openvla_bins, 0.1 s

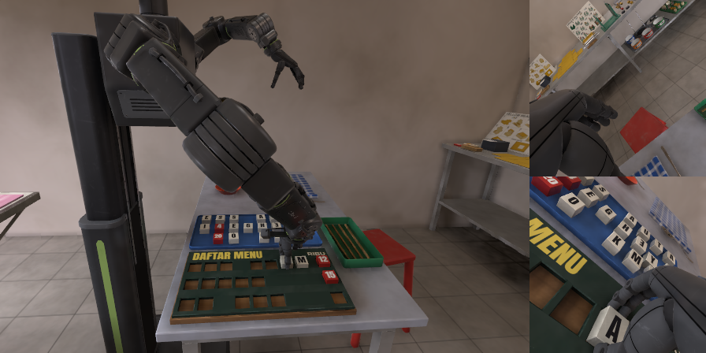R 57 221 744, -3 95 32, -5 -32 95, 32, tips 13 16 104, 20 60 105, 5 61 105, -9 36 47, -19 35 42. L 78 -314 963, -3 95 32, -99 1 -11, 81, tips 13 10 103, 18 -89 104, 3 -90 105, -11 -90 102, -24 -88 86. Base. Camera 482, 3 -95 -32

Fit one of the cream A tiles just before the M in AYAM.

128 126 127 128 128 128 107 128 128 128 128 128 128 128 128 128 128 128 128 128 128 128 128 128 128 128 128 128 255 128 128 128 128 128 128 128 128 128 128 128 128 128 128 128 128 128 128
